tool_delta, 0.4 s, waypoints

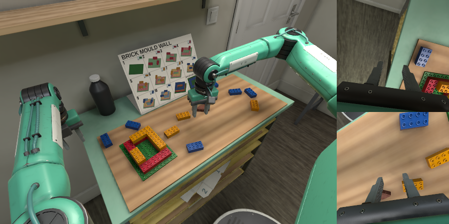R 119 516 519, 0 100 -1, -96 -1 -29, 44. L -360 491 359, 0 100 0, 79 0 62, 44. Camera 600, -3 70 72, 100 4 0

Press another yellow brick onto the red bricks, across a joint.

R487348508500501526500 L500501500500500500500
